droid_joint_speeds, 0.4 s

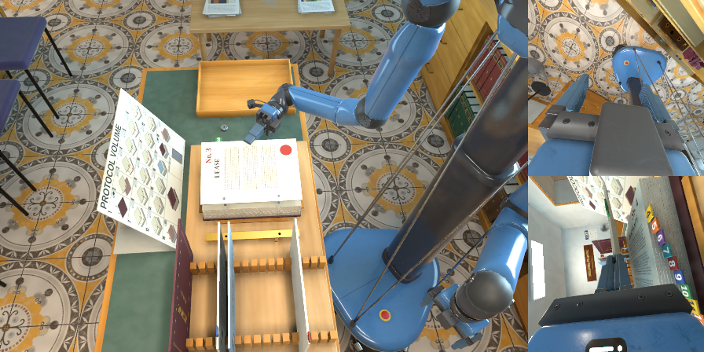R joints 68 0 74 83 -93 160, 405 -427 135, 89 45 -10, -5 -11 -99, 5. L joints 19 -22 137 0 -115 -19, 270 281 167, 0 0 -100, 0 -100 0, 94. Torso joints 825. Base. Camera 743 282 1105, -27 -49 -83, -88 48 1

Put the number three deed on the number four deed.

[0.01, 0.05, -0.20, 0.00, 0.01, -0.13, 1.00, 0.00, 0.00, 0.00, 0.00, 0.00, 0.00, 0.00, 0.000, 0.000, 0.000, 0.000]
